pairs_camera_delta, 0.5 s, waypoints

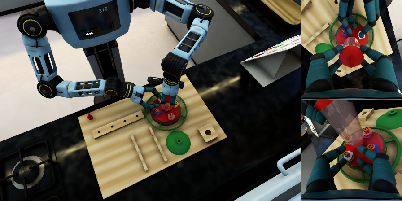R 28 0 906, 89 28 35, -30 95 1, 25, tips 19 -21 131, 19 21 131, -19 21 131, -19 -21 131. L 77 -16 813, -1 46 89, 16 -88 45, 37, tips 19 26 130, 19 -27 131, -19 -28 131, -19 27 130. Base. Camera 880, 1 -46 -89

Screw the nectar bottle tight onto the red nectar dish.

R: position x=+0 y=+4 z=+5 rotation rx=+0.2 ry=-0.5 rz=+0.4 grip=+1 thumb thumb_x=+0 thumb_y=+0 thumb_z=+0 index index_x=+0 index_y=+0 index_z=+0 middle middle_x=+0 middle_y=+21 middle_z=+2 ring ring_x=+0 ring_y=+0 ring_z=+0 | L: position x=+0 y=+1 z=-1 rotation rx=+0.0 ry=+2.1 rz=+4.3 grip=+5 thumb thumb_x=+0 thumb_y=+4 thumb_z=+0 index index_x=+0 index_y=-3 index_z=+0 middle middle_x=+0 middle_y=-3 middle_z=+0 ring ring_x=+0 ring_y=+4 ring_z=+0
